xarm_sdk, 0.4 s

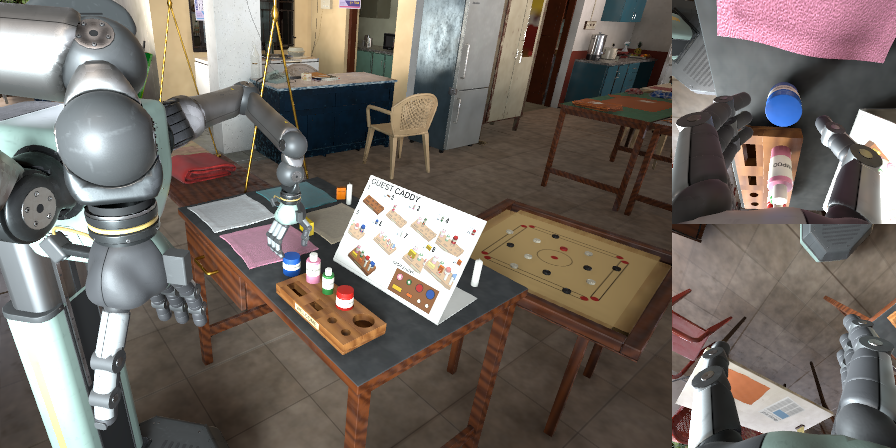R 410 -434 1220, 0 0 -100, 0 100 0, 126, tips 0 -75 145, 23 74 147, 0 74 147, -23 74 147. L 346 387 894, 1 0 -100, 68 73 0, 75, tips 0 47 145, 23 -45 147, 0 -46 147, -23 -46 147. Base. Camera 654 -764 1565, -13 88 -45, 98 17 4
right.set_servo_cartesian([409.6, -434.2, 1220.1, 180.0, -0.1, 179.9])
right.set_gripper_position(850)
right.move_thumb(0.0, -75.3, 145.1)
right.move_index(23.0, 73.6, 146.7)
right.move_middle(0.0, 73.6, 146.7)
right.move_ring(-23.0, 73.6, 146.7)
left.set_servo_cartesian([346.5, 387.0, 893.6, 179.8, 0.2, 137.1])
left.set_gripper_position(507)
left.move_thumb(0.0, 47.4, 145.1)
left.move_index(23.0, -45.4, 146.8)
left.move_middle(0.0, -45.6, 146.6)
left.move_ring(-23.0, -45.6, 146.9)
base.move(0.0, 0.0, 0.0)

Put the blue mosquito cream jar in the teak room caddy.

right.set_servo_cartesian([410.1, -434.1, 1220.0, 180.0, -0.2, 179.9])
left.set_servo_cartesian([346.6, 386.3, 856.3, 179.8, 0.2, 137.6])
left.set_gripper_position(513)
left.move_thumb(0.0, 47.8, 145.1)
left.move_index(23.0, -45.8, 146.8)
left.move_middle(0.0, -46.5, 146.6)
left.move_ring(-23.0, -45.9, 146.9)
